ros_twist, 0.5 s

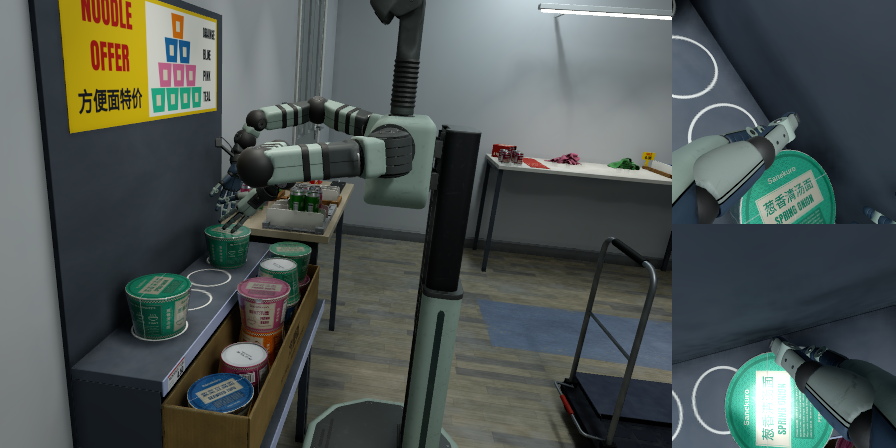R 550 -75 397, -23 86 -45, 41 -34 -85, 36, tips 58 74 73, 28 118 84, 4 127 88, -19 120 84. L 497 -12 399, 58 -77 -27, -41 -56 72, 34, tips 58 -73 73, 28 -116 86, 5 -124 91, -19 -119 84. Base. Camera 57 1321 773, 11 -95 -29, -99 -13 7

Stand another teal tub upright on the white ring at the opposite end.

right_twist: {linear: {x: 0.000, y: 0.006, z: 0.000}, angular: {x: 0.00, y: 0.00, z: 0.00}}
right_gripper: {position: 0.036}
right_thumb: {thumb_x: 0.000, thumb_y: 0.000, thumb_z: 0.000}
right_index: {index_x: 0.000, index_y: 0.000, index_z: 0.000}
right_middle: {middle_x: 0.000, middle_y: 0.000, middle_z: 0.000}
right_ring: {ring_x: 0.000, ring_y: 0.000, ring_z: 0.000}
left_twist: {linear: {x: 0.000, y: 0.006, z: 0.000}, angular: {x: 0.00, y: 0.00, z: 0.00}}
left_gripper: {position: 0.035}
left_thumb: {thumb_x: 0.000, thumb_y: 0.000, thumb_z: 0.000}
left_index: {index_x: 0.000, index_y: 0.000, index_z: 0.000}
left_middle: {middle_x: 0.000, middle_y: 0.000, middle_z: 0.000}
left_ring: {ring_x: 0.000, ring_y: 0.000, ring_z: 0.000}
cmd_vel: {linear: {x: 0.000, y: -0.033}, angular: {z: 0.000}}
